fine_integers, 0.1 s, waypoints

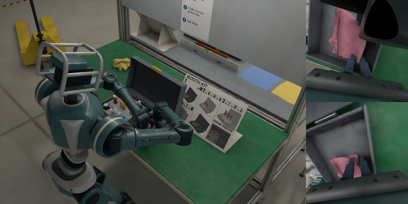R 447 -94 835, 0 25 -97, -7 -97 -25, 18. L 350 -88 832, 17 24 -96, -4 -97 -25, 17. Base. Camera -468 -916 2094, 56 51 -65, 68 -74 1
44747,-9442,83461,-28835,937,157,1798,35046,-8829,83234,-28842,890,-2446,1713,0,0,0

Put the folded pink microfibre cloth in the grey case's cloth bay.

44762,-9257,83405,-28920,822,182,1677,35174,-8771,83378,-28948,867,-2428,1803,-20,-29,8
